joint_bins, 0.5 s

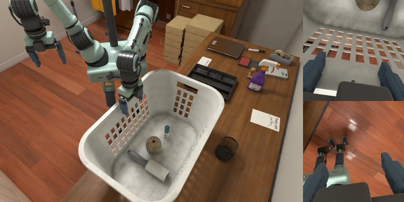R joints -4 -6 1 99 -20 85 6, 298 -266 383, 0 0 -100, 0 -100 0, 94. L joints -23 41 -2 67 -20 76 71, 487 46 249, 0 0 -100, 71 -71 0, 94. Torso joints 334. Camera 1023 20 865, -65 13 -75, 20 98 0

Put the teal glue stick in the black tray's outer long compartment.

128 128 128 128 128 128 128 255 114 120 128 154 127 116 147 255 128
